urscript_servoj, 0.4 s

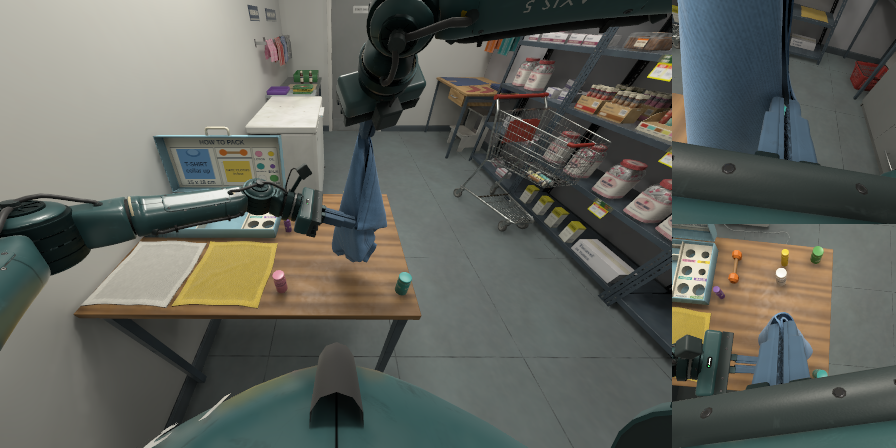R joints 134 23 -112 100 -90 68 59, 532 -56 463, 65 3 -76, 25 -95 18, 2. L joints 80 35 -97 87 -25 35 -83, 505 -30 263, 1 -94 -35, -100 -1 -1, 3. Torso joints 474. Base. Head 0 42. Camera 113 0 609, 74 0 -67, 0 -100 0
servoj([2.3382, 0.3973, -1.9478, 1.7532, -1.5766, 1.1843, 1.0296]) # right
rq_move(250) # right
servoj([1.4027, 0.6026, -1.6853, 1.5144, -0.4407, 0.6120, -1.4504]) # left
rq_move(248) # left
set_torso([0.474])
set_base([0.000, 0.000, 0.0000])
set_head([0.0017, 0.7321])

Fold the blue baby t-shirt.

servoj([2.3386, 0.3967, -1.9479, 1.7532, -1.5770, 1.1848, 1.0312]) # right
rq_move(255) # right
servoj([1.3959, 0.5817, -1.6781, 1.4777, -0.4387, 0.6277, -1.4571]) # left
rq_move(180) # left
